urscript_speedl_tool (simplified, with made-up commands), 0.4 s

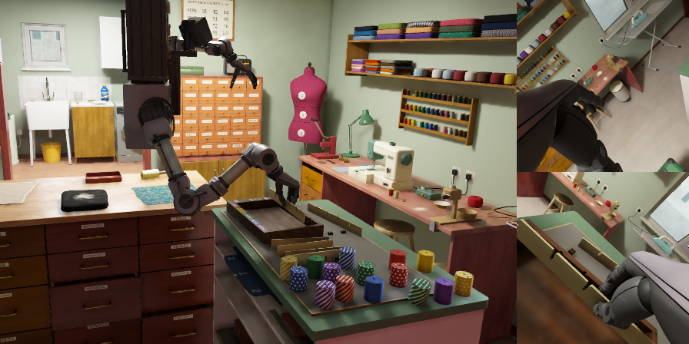R 120 548 1734, 2 100 1, 86 -3 50, 0, tips 15 42 124, 21 55 125, 5 53 125, -11 50 122, -29 50 110. L -72 167 2453, 0 100 0, -99 0 -11, 96, tips 15 12 123, 26 -105 124, 5 -106 125, -16 -106 122, -40 -102 103. Base. Camera 1545, 1 24 97, 100 -3 0

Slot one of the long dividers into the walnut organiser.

right: speedl(in_tool([0.046, -0.141, 0.008, 0.01, -0.01, -0.06]), a=5)
right: rq_move(255)
right: set_thumb([0.000, 0.000, 0.000])
right: set_index([0.000, 0.000, 0.000])
right: set_middle([0.000, 0.000, 0.000])
right: set_ring([0.000, 0.000, 0.000])
right: set_little([0.000, 0.000, 0.000])
left: speedl(in_tool([0.000, 0.000, 0.000, 0.00, 0.00, 0.00]), a=5)
left: rq_move(0)
left: set_thumb([0.000, 0.000, 0.000])
left: set_index([0.000, 0.000, 0.000])
left: set_middle([0.000, 0.000, 0.000])
left: set_ring([0.000, 0.000, 0.000])
left: set_little([0.000, 0.000, 0.000])
set_base([0.000, 0.000, 0.000])
